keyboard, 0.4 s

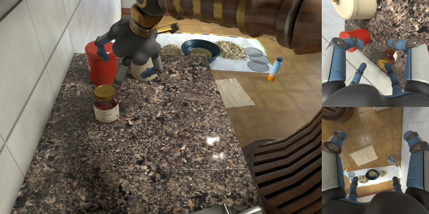R 325 289 1262, -10 100 2, -57 -7 82, 195, tips 0 -110 179, 109 0 179, 0 109 179, -109 0 179. L -82 393 612, -29 86 42, 92 37 -12, 99, tips 0 60 178, 58 0 178, 0 -58 178, -58 0 178. Camera 554, 4 67 74, 100 -6 0

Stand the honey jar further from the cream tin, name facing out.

L> a18 f17 s74 i3 q5 j1 z6
